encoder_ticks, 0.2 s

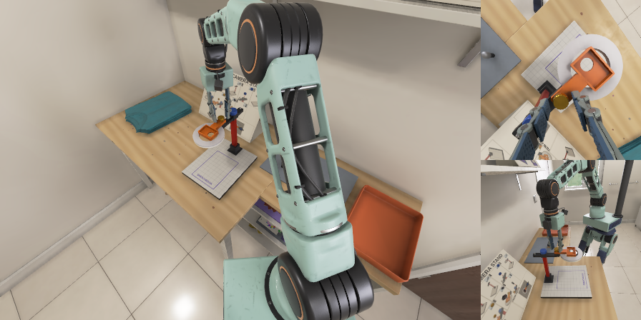R joints -14 40 5 69 -3 72 -2, 604 170 293, 0 0 -100, -36 93 0, 42. Torso joints 382. Base. Camera -4 130 753, 63 -4 -78, -6 -100 0
1894,2502,2106,2829,2009,2865,2020,42,382,0,0,2048

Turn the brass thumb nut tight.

1929,2505,2169,2830,1965,2867,1742,42,382,0,0,2048
